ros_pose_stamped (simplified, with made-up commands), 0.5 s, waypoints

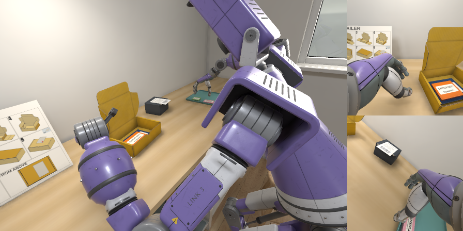R 442 -505 100, 3 0 -100, 100 3 3, 82, tips 15 -2 124, 21 95 125, 4 95 125, -12 96 121. L 566 212 141, 16 -57 -81, -99 -9 -13, 32, tips 15 -23 124, 24 -70 125, 6 -70 125, -10 -40 66. Base. Camera 55 566 516, 44 -77 -45, -88 -48 -4
right_pose: {position: {x: 0.4419, y: -0.5046, z: 0.0996}, orientation: {x: 0.697, y: 0.717, z: 0.012, w: 0.010}}
right_gripper: {position: 0.0818}
right_thumb: {thumb_x: 0.0154, thumb_y: -0.0018, thumb_z: 0.1239}
right_index: {index_x: 0.0211, index_y: 0.0950, index_z: 0.1252}
right_middle: {middle_x: 0.0040, middle_y: 0.0950, middle_z: 0.1253}
right_ring: {ring_x: -0.0125, ring_y: 0.0957, ring_z: 0.1214}
left_pose: {position: {x: 0.5663, y: 0.2124, z: 0.1411}, orientation: {x: 0.691, y: -0.654, z: 0.264, w: 0.159}}
left_gripper: {position: 0.0321}
left_thumb: {thumb_x: 0.0146, thumb_y: -0.0231, thumb_z: 0.1241}
left_index: {index_x: 0.0239, index_y: -0.0701, index_z: 0.1248}
left_middle: {middle_x: 0.0062, middle_y: -0.0703, middle_z: 0.1251}
left_ring: {ring_x: -0.0101, ring_y: -0.0400, ring_z: 0.0662}
base: {forward: 0.0000, left: 0.0000, turn_left: 0.000}

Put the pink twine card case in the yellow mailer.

right_pose: {position: {x: 0.4178, y: -0.5905, z: 0.0737}, orientation: {x: 0.694, y: 0.720, z: 0.008, w: 0.010}}
right_gripper: {position: 0.0822}
right_thumb: {thumb_x: 0.0154, thumb_y: -0.0017, thumb_z: 0.1239}
right_index: {index_x: 0.0211, index_y: 0.0951, index_z: 0.1252}
right_middle: {middle_x: 0.0041, middle_y: 0.0954, middle_z: 0.1252}
right_ring: {ring_x: -0.0125, ring_y: 0.0953, ring_z: 0.1214}
left_pose: {position: {x: 0.5663, y: 0.2124, z: 0.1410}, orientation: {x: 0.691, y: -0.654, z: 0.264, w: 0.159}}
left_gripper: {position: 0.0322}
left_thumb: {thumb_x: 0.0149, thumb_y: -0.0230, thumb_z: 0.1238}
left_middle: {middle_x: 0.0063, middle_y: -0.0709, middle_z: 0.1250}
left_ring: {ring_x: -0.0102, ring_y: -0.0400, ring_z: 0.0663}
base: {forward: 0.0000, left: 0.0001, turn_left: 0.000}
